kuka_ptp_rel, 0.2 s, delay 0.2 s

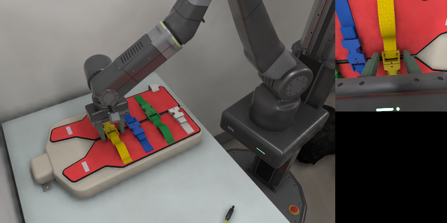R joints 20 44 80 0 55 80, 538 -247 71, 0 0 -100, 98 -19 0, 50. Torso joints 418. Camera 798 311 746, -47 -54 -70, -76 65 1

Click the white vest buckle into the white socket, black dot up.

PTP_REL {A1 0.13, A2 -0.60, A3 -0.08, A4 0.01, A5 0.72, A6 0.35}
